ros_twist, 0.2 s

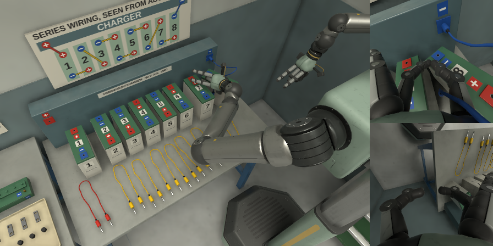R 426 -231 985, 1 32 -95, 0 95 32, 26, tips 0 -23 129, 23 103 129, 0 21 131, -23 103 129. L 692 64 943, 89 -14 -44, -28 -92 -28, 0, tips 0 7 146, 23 -100 132, 0 -6 148, -23 -101 131. Base. Camera -62 697 1918, 48 -31 -82, -52 -86 2

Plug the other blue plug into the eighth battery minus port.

right_twist: {linear: {x: 0.000, y: 0.000, z: 0.000}, angular: {x: 0.00, y: 0.00, z: 0.00}}
right_gripper: {position: 0.026}
right_thumb: {thumb_x: 0.000, thumb_y: 0.000, thumb_z: 0.000}
right_index: {index_x: 0.000, index_y: 0.000, index_z: 0.000}
right_middle: {middle_x: 0.000, middle_y: 0.000, middle_z: 0.000}
right_ring: {ring_x: 0.000, ring_y: 0.000, ring_z: 0.000}
left_twist: {linear: {x: -0.060, y: 0.002, z: 0.075}, angular: {x: 0.00, y: 0.00, z: 0.00}}
left_gripper: {position: 0.000}
left_thumb: {thumb_x: 0.000, thumb_y: -0.064, thumb_z: -0.039}
left_index: {index_x: 0.000, index_y: 0.029, index_z: 0.024}
left_middle: {middle_x: 0.000, middle_y: 0.092, middle_z: -0.076}
left_ring: {ring_x: 0.000, ring_y: 0.030, ring_z: 0.024}
cmd_vel: {linear: {x: 0.000, y: 0.000}, angular: {z: 0.00}}
